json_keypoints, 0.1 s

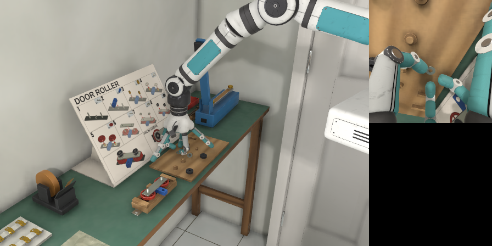R 666 220 9, 0 0 -100, 95 -31 0, 27, tips 0 -21 132, 111 -36 131, 12 17 132, -13 18 132, -112 -37 130. Camera -153 959 665, 65 -61 -44, -68 -73 1
{"arm": {"points": [666.6, 220.2, 129.1, 643.7, 227.3, 9.2, 688.7, 212.9, 9.0], "thumb": [0.0, -21.4, 131.6], "index": [111.2, -36.3, 130.7], "middle": [12.4, 17.0, 131.7], "ring": [-13.3, 18.0, 131.7], "little": [-112.1, -36.7, 129.7]}}

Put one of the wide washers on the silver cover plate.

{"arm": {"points": [666.9, 219.5, 119.8, 644.9, 226.6, -0.2, 688.8, 212.5, -0.3], "thumb": [0.0, -19.5, 131.1], "index": [111.9, -36.4, 129.2], "middle": [11.5, 15.6, 131.2], "ring": [-11.3, 16.5, 130.8], "little": [-111.1, -36.1, 130.3]}}
